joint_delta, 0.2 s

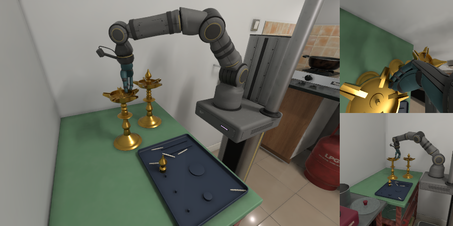R joints -9 39 -39 70 13 82 96, 521 -139 234, 19 39 -90, -50 -75 -43, 2, tips 13 31 105, 18 47 105, 4 46 105. Torso joints 575. Base. Camera 664 483 467, -44 -76 -48, -88 48 4

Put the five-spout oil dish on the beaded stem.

R503497501500503500497504t500498500i500503500m500503500 B500500500
